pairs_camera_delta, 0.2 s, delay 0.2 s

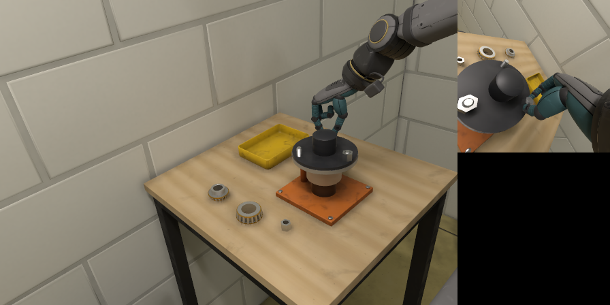R 206 -47 767, 13 85 51, -86 -16 49, 5, tips 14 27 104, 14 51 105, 5 37 53. Base. Camera 504, -12 -85 -51

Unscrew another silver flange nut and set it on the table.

position x=-4 y=-1 z=+0 rotation rx=-6.9 ry=-49.8 rz=-29.1 grip=-5 thumb thumb_x=+2 thumb_y=+15 thumb_z=-5 index index_x=+2 index_y=-17 index_z=-7 middle middle_x=+0 middle_y=+0 middle_z=+0 | base forward=+0 left=+0 turn_left=+0.0
